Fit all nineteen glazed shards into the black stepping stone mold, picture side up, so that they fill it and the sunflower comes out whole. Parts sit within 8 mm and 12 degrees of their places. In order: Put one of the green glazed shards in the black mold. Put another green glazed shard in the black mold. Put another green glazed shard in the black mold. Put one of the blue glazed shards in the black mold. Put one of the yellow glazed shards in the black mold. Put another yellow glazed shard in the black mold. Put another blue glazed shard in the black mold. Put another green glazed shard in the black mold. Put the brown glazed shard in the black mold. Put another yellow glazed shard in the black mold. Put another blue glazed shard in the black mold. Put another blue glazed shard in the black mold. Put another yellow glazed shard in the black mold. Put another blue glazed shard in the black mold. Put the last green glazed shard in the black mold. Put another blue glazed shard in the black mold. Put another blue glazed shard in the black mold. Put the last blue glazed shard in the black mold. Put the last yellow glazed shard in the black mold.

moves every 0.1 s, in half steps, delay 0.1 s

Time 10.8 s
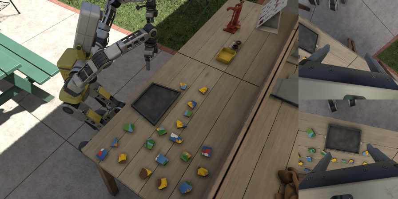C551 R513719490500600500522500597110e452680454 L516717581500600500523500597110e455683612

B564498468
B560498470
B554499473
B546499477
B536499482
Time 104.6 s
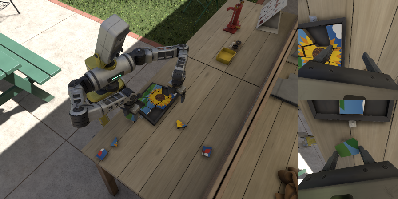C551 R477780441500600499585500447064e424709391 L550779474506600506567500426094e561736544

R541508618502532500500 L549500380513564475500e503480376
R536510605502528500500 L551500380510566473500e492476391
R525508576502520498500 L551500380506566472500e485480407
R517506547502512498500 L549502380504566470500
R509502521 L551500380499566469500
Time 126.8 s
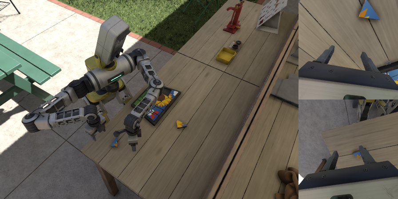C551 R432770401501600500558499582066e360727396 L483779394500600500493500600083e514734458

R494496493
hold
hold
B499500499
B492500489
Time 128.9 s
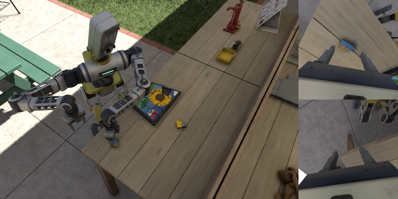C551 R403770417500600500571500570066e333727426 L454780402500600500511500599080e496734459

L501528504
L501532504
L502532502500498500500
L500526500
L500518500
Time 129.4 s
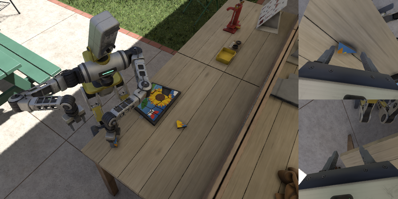C551 R403770417500600500571500570066e333727426 L454788403500600500510500599080e498739460

L500510500
L500504500500500500476
L500502500
hold
hold
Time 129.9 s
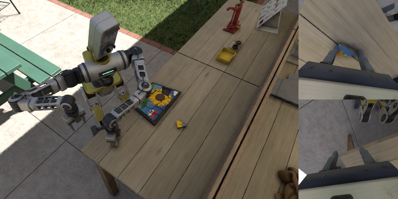C551 R403770417500600500571500570066e333727426 L454791403500600500510500600062e498740460

L500498500
L500482500
L502462502500502500490
L511456512500506500500
L523462528500510500500
L542470552500518500500e575488522
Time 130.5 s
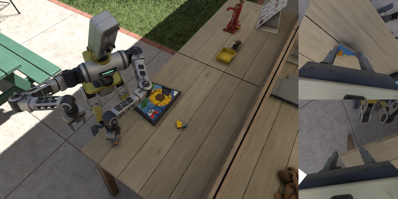C551 R403770417500600500571500570066e333727426 L455785404500600500512500599062e499738460

L562474574500526500500
L576484592502536500500
L581494599502544500500
L584500602502548500500
L587500604502548500500e601492584
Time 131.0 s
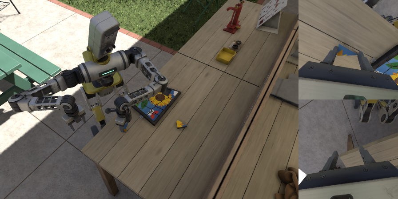C551 R403770417500600500571500570066e333727426 L471779424500600499538501593062e524738471

L587502604502550500500e593478596
L584500602502550500500e582488603
L584500602502550500500e574498613
L585502604502550500500
L586502602502550500500
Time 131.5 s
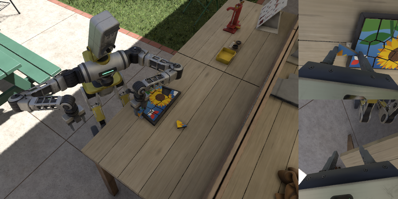C551 R403770417500600500571500570066e333727426 L493779451500600499575501567062e548736498

L584500602502550500500
L584502602502550500500
L587502604502550500500
L586506602502550500500
L584510600502548500500
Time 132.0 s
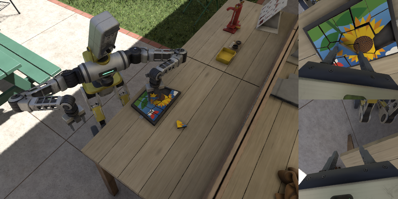C551 R403770417500600500571500570066e333727426 L516779479500600499596500527062e556737537

L579512595502540500500
L570512585500530500500
L550508559500522498500
L531506536500514498500
L514504515
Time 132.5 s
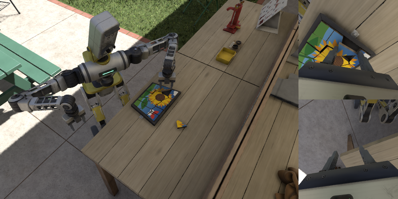C551 R403769417500600500571500570066e333727426 L534782501500600499600500494062e545733573

L505502505
L502500500502500500500
hold
hold
L498500500500498500500
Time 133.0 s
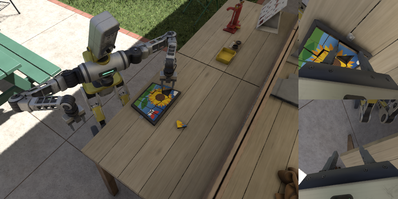C551 R403770417500600500571500570066e333727426 L536783504500600500600500491062e543733575

L498504500
L498512502
L498520502
L498516502
L500508502
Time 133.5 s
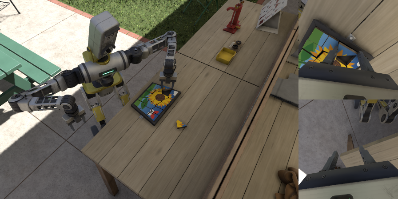C551 R403770417500600500571500570066e333727426 L536785504500600500600500492062e543733575

hold
L500502500500498500510
L500502500500498500505
hold
hold
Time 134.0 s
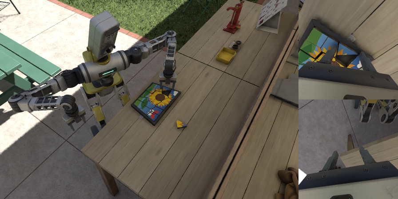C551 R403770417500600500571500570066e333727426 L536786504500600500600500493067e543732576

L500496500
L500484500
L500472498500502500500
L503470485500508500500
L509476465500514500500
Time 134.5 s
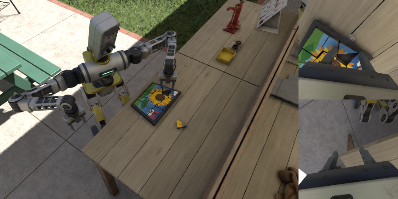C551 R403770417500600500571500570066e333727426 L536783504500600500600500493067e543732576

L516484435500528500500
L524490406500542500500
L530496387500558500500
L532500378500568500500e536516377
L531502374500574498500e524508376
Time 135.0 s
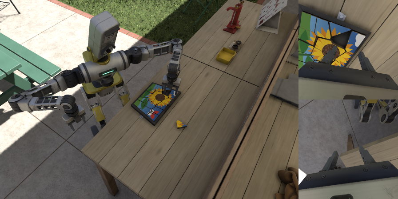C551 R403770417500600500571500570066e333727426 L541779485500600500592500462067e553737555

L533502372498576498500
L533508372498576498500
L533516374498572498500
L531520382500562498500
L528520397500550498500
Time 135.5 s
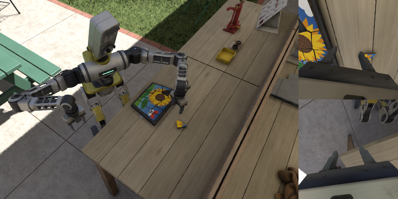C551 R403770417500600500571500570066e333727426 L550781451499600500548501412067e555739522

L522516425498534498500
L514512454498520498500
L510506479498510498500
L503502493
L502500500
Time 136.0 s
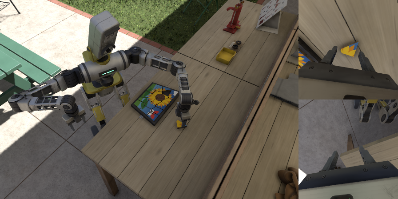C551 R403770417500600500571500570066e333727426 L554785434499600501521501402067e551740505

hold
hold
L500506500
L502514500500498500500
L502520500
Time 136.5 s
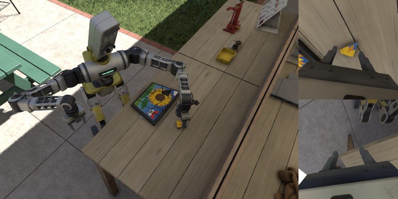C551 R403770417500600500571500570066e333727426 L554785434500600500521500402067e551740505

L500522500
L500520500
L500516500e501500504
L500510500
L500504500500500500475
